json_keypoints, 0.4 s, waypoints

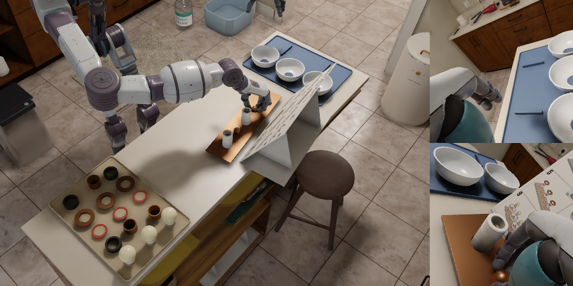R 710 286 44, 0 -1 -100, 46 89 -1, 16, tips 23 40 153, 33 76 154, 9 77 154. L 382 612 194, 1 0 -100, -70 -71 0, 119, tips 22 14 152, 34 -130 153, 9 -130 155. Camera 1557 -551 1267, -50 38 -78, 60 80 0
{"right": {"points": [710.1, 287.1, 163.5, 701.6, 270.5, 43.6, 718.3, 302.4, 43.4], "thumb": [22.8, 40.1, 152.6], "index": [33.2, 75.9, 153.9], "middle": [9.0, 77.2, 153.9]}, "left": {"points": [381.3, 612.2, 314.3, 333.1, 562.4, 194.2, 430.9, 661.2, 194.4], "thumb": [21.9, 13.5, 151.6], "index": [33.9, -130.1, 153.4], "middle": [8.7, -129.8, 154.8]}}

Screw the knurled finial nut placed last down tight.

{"right": {"points": [710.9, 288.6, 164.1, 701.1, 283.9, 44.1, 718.3, 294.2, 44.0], "thumb": [22.5, 54.4, 148.8], "index": [32.6, 70.5, 152.9], "middle": [8.2, 71.1, 151.8]}, "left": {"points": [381.2, 612.7, 314.1, 332.9, 562.9, 194.0, 430.7, 661.7, 194.1], "thumb": [21.8, 13.6, 151.5], "index": [33.1, -129.6, 153.3], "middle": [8.7, -129.9, 154.8]}}
